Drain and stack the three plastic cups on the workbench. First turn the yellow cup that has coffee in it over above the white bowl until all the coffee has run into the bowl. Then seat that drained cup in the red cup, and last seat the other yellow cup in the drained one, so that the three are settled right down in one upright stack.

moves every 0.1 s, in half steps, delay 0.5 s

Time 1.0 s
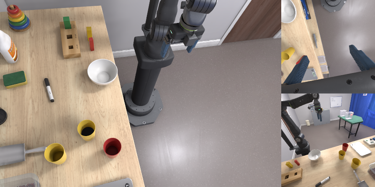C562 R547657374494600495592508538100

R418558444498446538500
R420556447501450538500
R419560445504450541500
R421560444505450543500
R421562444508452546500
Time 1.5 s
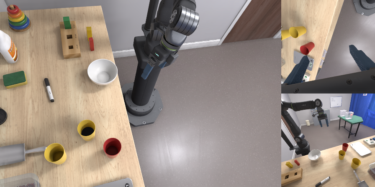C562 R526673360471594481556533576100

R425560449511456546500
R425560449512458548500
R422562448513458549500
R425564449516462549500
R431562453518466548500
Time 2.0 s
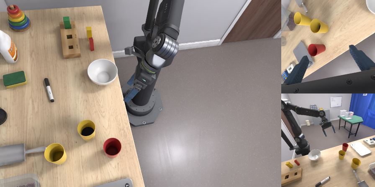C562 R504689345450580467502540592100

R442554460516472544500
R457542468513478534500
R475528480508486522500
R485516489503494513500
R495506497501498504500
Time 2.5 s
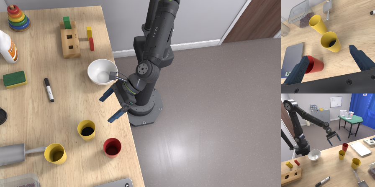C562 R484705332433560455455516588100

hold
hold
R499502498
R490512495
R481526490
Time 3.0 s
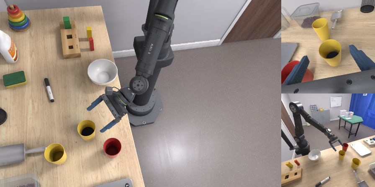C562 R477712327428550452444500583100

R470542483
R465550477
R466548479
R474538482
R482526489
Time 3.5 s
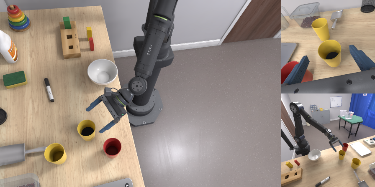C562 R475715326428550452444500583100

R489518493
R495508497
hold
R500500500
R500500500500500500460
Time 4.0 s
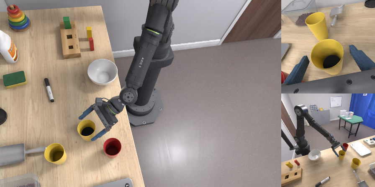C562 R467726321428550452444500583100

R500500500500500500460
R500500500500500500460
R500500500500500500460
R500500500500500500460
R500500500500500500490
R500500500500500500490
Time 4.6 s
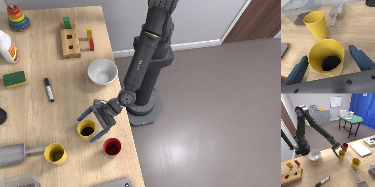C562 R466727321428550452444500583092

R500500500500500500490
hold
hold
hold
hold
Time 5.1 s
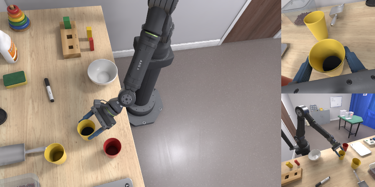C562 R466727321428550452444500583072

R500492500
R500480500
R500458500
R501436502
R502416509495508497500
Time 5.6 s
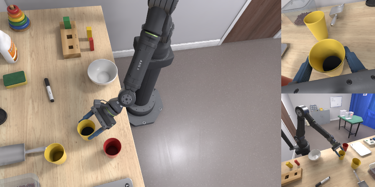C562 R466727321428550452444500583072

R501412520489516493500
R504420544488522492500
R504438570488526492500
R507464589485528492500
R508486598485528492500
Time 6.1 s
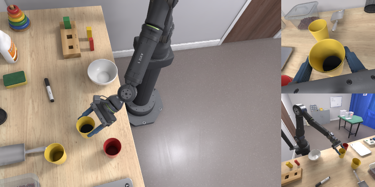C562 R467714322428550452446502584072

R509498603484526493500
R509502600484526493500
R511500602485526495500
R511500602485528495500
R508500596485526495500
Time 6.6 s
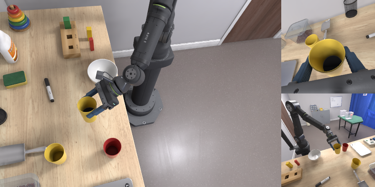C562 R468700341422551463467517593072

R507502586486522496500
R506502566490516498500
R504502539494512500500
R501500517497506500500
hold
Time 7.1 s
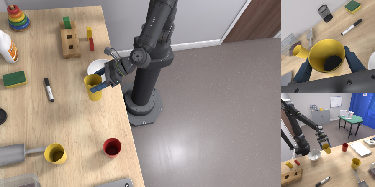C562 R471700368417550474491533594072

hold
R500500500
R500500500499500498500
R501502504493504498500
R501504510489506496500
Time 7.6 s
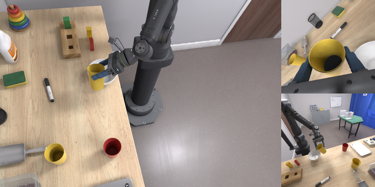C562 R472700377416550479499538593072

R503506519480510496500
R502508524475516495500
R502512527471518493500
R502514527471518491500
R504514526472518492500
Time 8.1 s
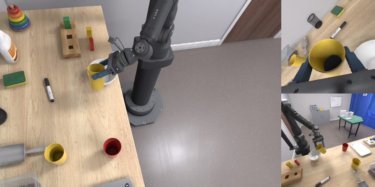C562 R472701378416550479502542591072

R504518526469518492500
R503522521469518492500
R503524519469518492500
R500526513471518493500
R501526510471518493500
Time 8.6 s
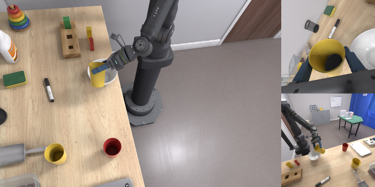C562 R473704385416550479519563575072

R500516503469520492500
R501506502465520490500
R500500500465520490500
R500500500465520490500
R500500500465522490500
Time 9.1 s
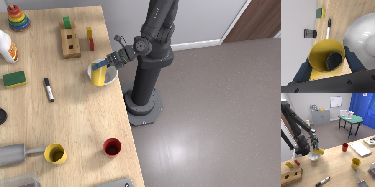C562 R473711390416550479534579550072

R500500500464522491500
R502500499465520493500
R500500500467520492500
R500500500464522491500
R500500500461522491500
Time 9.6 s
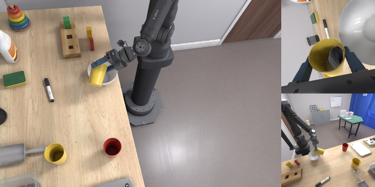C562 R473712390416551479549586514072

R500500500458524488500
R500498500453528488500
R500500500446532486500
R501500502440536485500
R500500500439536484500
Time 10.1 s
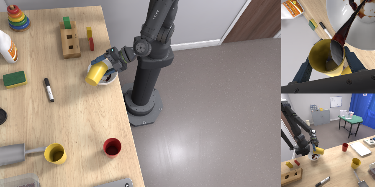C562 R473712390416550479554580474072

R500500500443534486500
R500500500450530488500
R500500500460524490500
R500500500478512495500
hold
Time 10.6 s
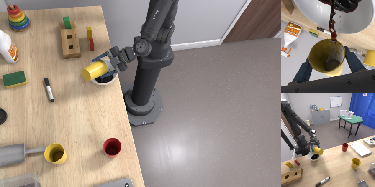C562 R474712390416550479547546425071

R500500500499500498500
hold
hold
hold
hold
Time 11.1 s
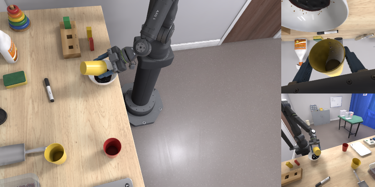C562 R474712390416550479534518408071

hold
hold
hold
hold
hold
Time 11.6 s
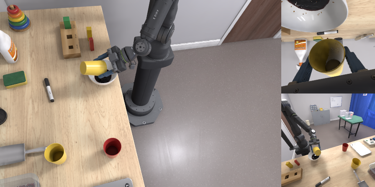C562 R473712390416550478534518408071

R500500500515492505500
R500500500535480510500
R500500500553470513500
R500498500564462516500
R500500500571458518500
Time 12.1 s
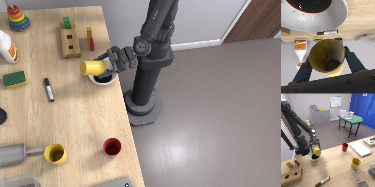C562 R473712390416550478535518408071

R500500500575456520500
R500500500578454520500
R500500500578454520500
R500500500575456520500
R500500500571458518500
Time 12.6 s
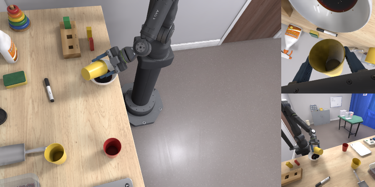C562 R473712390416550479552562441071

R501498502564462516500
R500492500554468514500
R502460490543474510500
R506428476533480508500
R511422454531482508500
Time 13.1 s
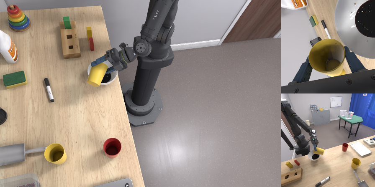C562 R473712390416550479546586520071

R515436429531482508500
R519460415531482508500
R521478408528482508500
R522492402528482508500
R523498404528482508500
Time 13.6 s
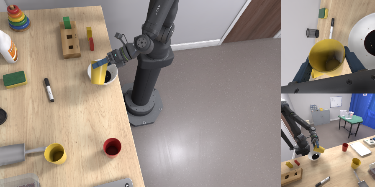C562 R475700385416550479529574561071

R523500404528482508500
R523500404528482508500
R523500404529482507500
R523500404529482507500
R523500404528482508500
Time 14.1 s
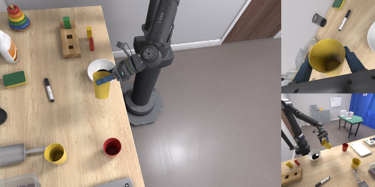C562 R481694360416550479512555583071

R523500404528482508500
R523500404528482508500
R522502405528482508500
R521508408526482506500
R519510418524484506500
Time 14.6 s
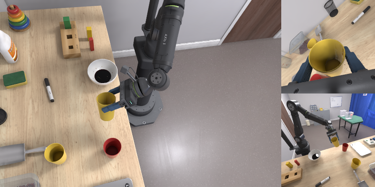C562 R487694334416550479495530595071

R515510435515488505500
R510508460507496502500
R504504483
R502502493500498500500
hold
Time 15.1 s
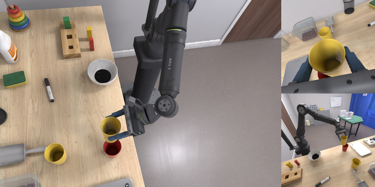C562 R493695308416550479478503597071

hold
R500508503
R498520501
R500534500
R500544500
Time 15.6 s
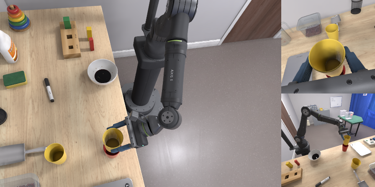C562 R494696303416550479475500597071

R500552500
R500552500
R500548500
R500544500
R500532500
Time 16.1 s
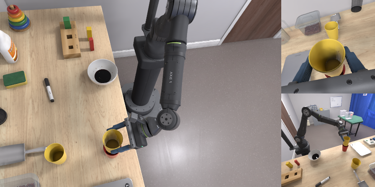C562 R494703303416550479475500597071

R500520500
R500514500
R500510500
R500510500
R500510500
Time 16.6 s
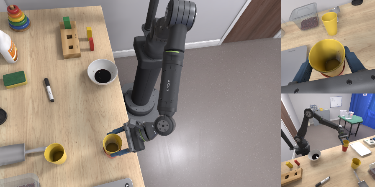C562 R494715303416550479475500597071

hold
hold
R500510500502500499529
hold
hold
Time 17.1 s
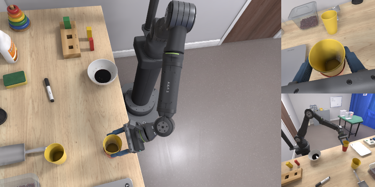C562 R494716303416550479475500597071

hold
hold
hold
hold
hold
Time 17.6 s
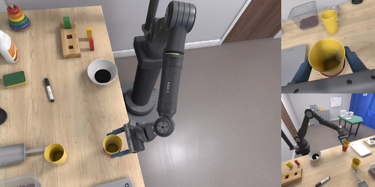C562 R494717303416550479475499597097

R503482500
R504460502
R500434503500500497500
R487422500501500492500
R452438496502500487500
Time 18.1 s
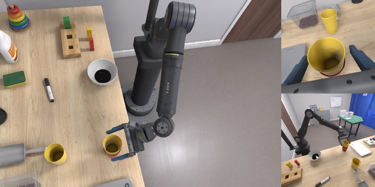C562 R494717303416550479475500597100

R418470491504500486500
R397492488504500486500
R399504486504500489500
R397514488504500489500
R400524488502500487500
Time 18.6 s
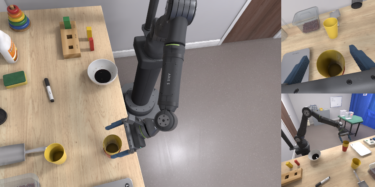C562 R490702303419555479475500597100

R402532489502500487500
R412538489502500487500
R433534492502500490500
R458524494500500494500
R479512497
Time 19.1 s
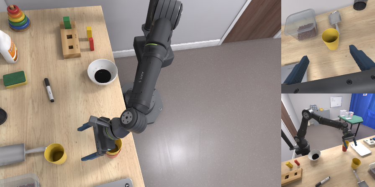C562 R463704299426565482476500597100

hold
hold
hold
hold
hold
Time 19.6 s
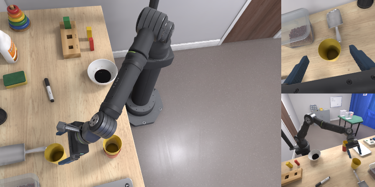C562 R447711298432571483476500597100

R493514498
R483528496
R474542494
R468550493
R471550493
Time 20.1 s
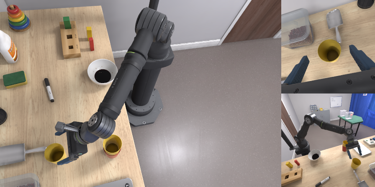C562 R447711298431571483476500597100

R478536495
R483524496
R489518496
hold
R499502498
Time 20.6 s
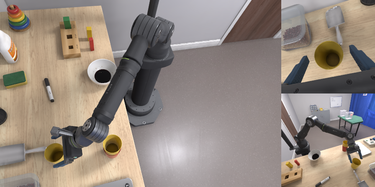C562 R440722296431571483476500597100

R500500500500500500460
R500502500500500500460
R500500500500500500460
R500500500
R500500500500500500460
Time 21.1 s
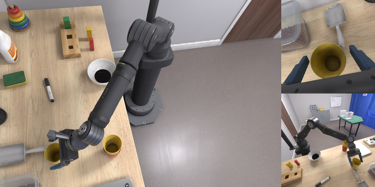C562 R438726295431571483476500597100

R500500500500500500460
R500500500500500500490
R500500500500500500490
R500500500500500500490
hold
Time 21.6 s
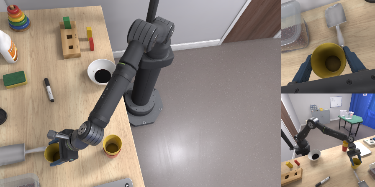C562 R437726295431571483476500597071

hold
hold
hold
hold
R500490500
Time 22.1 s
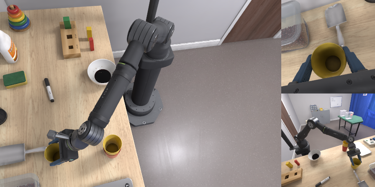C562 R437726295431571483476500597071

R500476500
R500450500
R500426500
R500408500
R502402499
